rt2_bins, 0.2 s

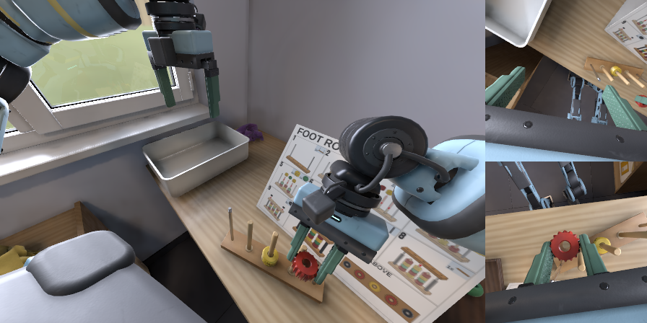R 357 -3 938, -42 9 -90, 23 97 -1, 37. L 459 295 1117, 0 0 -100, 0 -100 0, 110. Base. Head 28 39. Camera 215 41 1237, 68 37 -63, 48 -88 0

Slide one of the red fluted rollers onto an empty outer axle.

0 141 170 135 128 130 150 179 128 128 128 128 128 128 0 128 128 128 128 128
